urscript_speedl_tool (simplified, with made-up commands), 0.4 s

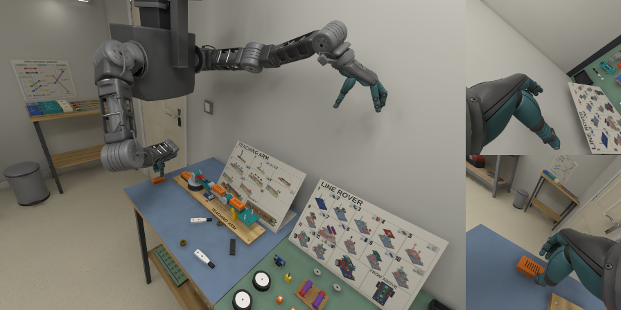R -346 682 991, -1 100 0, -67 -1 74, 41, tips 15 20 124, 24 76 125, 6 76 125, -10 40 65. L 406 139 658, 25 96 14, -84 14 52, 96, tips 15 12 123, 21 -106 124, 4 -106 125, -13 -107 122. Base. Camera 1591, 5 47 88, 100 -10 0

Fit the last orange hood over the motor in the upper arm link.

right: speedl(in_tool([0.013, 0.000, 0.083, 0.00, 0.00, 0.00]), a=5)
right: rq_move(140)
right: set_thumb([0.000, 0.000, 0.000])
right: set_index([0.002, -0.004, 0.000])
right: set_middle([0.000, -0.006, 0.000])
right: set_ring([0.000, 0.000, 0.000])
left: speedl(in_tool([0.000, 0.000, 0.000, 0.00, 0.00, 0.00]), a=5)
left: rq_move(0)
left: set_thumb([0.000, 0.000, 0.000])
left: set_index([0.000, 0.000, 0.000])
left: set_middle([0.000, 0.000, 0.000])
left: set_ring([0.000, 0.000, 0.000])
set_base([0.000, 0.000, 0.000])
